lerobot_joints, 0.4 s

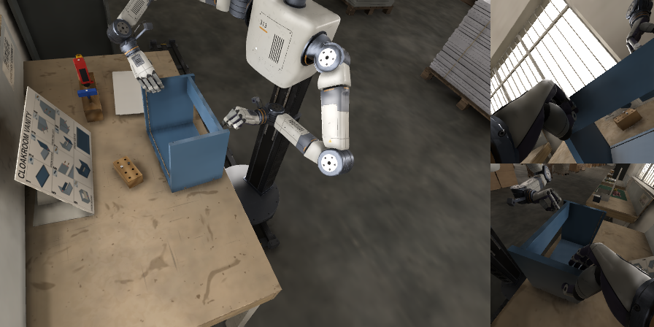R joints 94 64 -112 94 138 -67 -55, 439 -267 1115, -43 12 -89, 27 96 0, 40, tips 15 19 124, 21 74 126, 4 75 125, -12 75 122, -28 77 109. L joints 29 43 -101 133 106 82 -85, 370 55 1099, 82 -22 -53, -51 14 -85, 0, tips 21 -44 80, 18 -47 124, 6 -43 74, -10 -40 66, -23 -39 59. Torso joints 884. Base. Camera 965 631 1888, -52 -38 -76, -72 67 16
{"right_j1.pos": 93.6, "right_j2.pos": 64.3, "right_j3.pos": -112.4, "right_j4.pos": 93.5, "right_j5.pos": 138.2, "right_j6.pos": -67.0, "right_j7.pos": -54.6, "right_grip.pos": 42, "right_thumb_x.pos": 14.9, "right_thumb_y.pos": 19.3, "right_thumb_z.pos": 124.3, "right_index_x.pos": 20.7, "right_index_y.pos": 74.3, "right_index_z.pos": 125.5, "right_middle_x.pos": 3.7, "right_middle_y.pos": 74.6, "right_middle_z.pos": 125.5, "right_ring_x.pos": -12.3, "right_ring_y.pos": 75.4, "right_ring_z.pos": 121.6, "right_little_x.pos": -27.6, "right_little_y.pos": 76.9, "right_little_z.pos": 109.3, "left_j1.pos": 28.9, "left_j2.pos": 43.4, "left_j3.pos": -100.9, "left_j4.pos": 132.7, "left_j5.pos": 105.6, "left_j6.pos": 81.9, "left_j7.pos": -85.3, "left_grip.pos": 0, "left_thumb_x.pos": 21.3, "left_thumb_y.pos": -43.8, "left_thumb_z.pos": 80.3, "left_index_x.pos": 17.7, "left_index_y.pos": -47.0, "left_index_z.pos": 124.3, "left_middle_x.pos": 6.2, "left_middle_y.pos": -43.5, "left_middle_z.pos": 74.3, "left_ring_x.pos": -10.1, "left_ring_y.pos": -40.5, "left_ring_z.pos": 66.0, "left_little_x.pos": -22.5, "left_little_y.pos": -38.9, "left_little_z.pos": 59.4, "t1.pos": 884.3, "forward.pos": 0.0, "left.pos": 0.0, "turn_left.pos": 0.0}

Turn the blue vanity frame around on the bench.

{"right_j1.pos": 93.5, "right_j2.pos": 64.3, "right_j3.pos": -112.3, "right_j4.pos": 93.6, "right_j5.pos": 138.2, "right_j6.pos": -67.0, "right_j7.pos": -54.5, "right_grip.pos": 31, "right_thumb_x.pos": 14.9, "right_thumb_y.pos": 24.2, "right_thumb_z.pos": 124.4, "right_index_x.pos": 20.7, "right_index_y.pos": 68.3, "right_index_z.pos": 125.5, "right_middle_x.pos": 3.7, "right_middle_y.pos": 69.7, "right_middle_z.pos": 125.4, "right_ring_x.pos": -12.3, "right_ring_y.pos": 70.4, "right_ring_z.pos": 121.6, "right_little_x.pos": -27.6, "right_little_y.pos": 71.9, "right_little_z.pos": 109.3, "left_j1.pos": 28.9, "left_j2.pos": 43.4, "left_j3.pos": -100.9, "left_j4.pos": 132.7, "left_j5.pos": 105.6, "left_j6.pos": 81.9, "left_j7.pos": -85.3, "left_grip.pos": 0, "left_thumb_x.pos": 21.6, "left_thumb_y.pos": -44.1, "left_thumb_z.pos": 80.3, "left_index_x.pos": 17.5, "left_index_y.pos": -47.8, "left_index_z.pos": 124.9, "left_middle_x.pos": 6.2, "left_middle_y.pos": -43.2, "left_middle_z.pos": 74.4, "left_ring_x.pos": -10.1, "left_ring_y.pos": -40.6, "left_ring_z.pos": 66.0, "left_little_x.pos": -22.5, "left_little_y.pos": -38.9, "left_little_z.pos": 59.3, "t1.pos": 884.2, "forward.pos": 0.0, "left.pos": 0.1, "turn_left.pos": 0.0}
